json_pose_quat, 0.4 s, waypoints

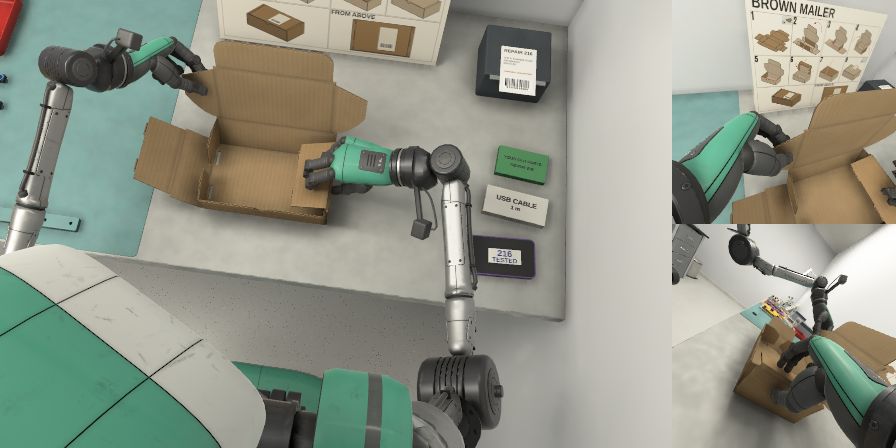R 469 -117 863, 4 50 -86, 1 86 50, 32, tips 15 23 124, 24 70 125, 7 70 125, -10 40 66, -21 39 60. L 579 105 938, -10 -67 -74, -99 0 14, 0, tips 16 -42 124, 24 -55 125, 8 -54 125, -10 -40 63, -21 -40 56. Base. Camera 49 -169 1829, 34 2 -94, 14 -99 3
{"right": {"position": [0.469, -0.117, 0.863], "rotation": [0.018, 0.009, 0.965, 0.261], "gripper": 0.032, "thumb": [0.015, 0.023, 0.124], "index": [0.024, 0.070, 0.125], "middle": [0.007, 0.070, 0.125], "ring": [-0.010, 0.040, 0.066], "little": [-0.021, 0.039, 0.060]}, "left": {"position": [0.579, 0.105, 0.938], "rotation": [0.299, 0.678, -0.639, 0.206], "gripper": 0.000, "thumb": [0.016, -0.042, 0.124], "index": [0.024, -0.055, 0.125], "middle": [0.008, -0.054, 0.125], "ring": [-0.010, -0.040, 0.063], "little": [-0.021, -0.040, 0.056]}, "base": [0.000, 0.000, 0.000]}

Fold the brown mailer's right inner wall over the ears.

{"right": {"position": [0.468, -0.118, 0.859], "rotation": [0.017, 0.012, 0.966, 0.257], "gripper": 0.018, "thumb": [0.016, 0.025, 0.124], "middle": [0.006, 0.062, 0.123]}, "left": {"position": [0.564, 0.104, 0.939], "rotation": [0.270, 0.668, -0.652, 0.237], "thumb": [0.020, -0.078, 0.104], "index": [0.020, -0.037, 0.117], "middle": [0.004, -0.037, 0.115], "ring": [-0.010, -0.040, 0.059], "little": [-0.021, -0.041, 0.054]}}
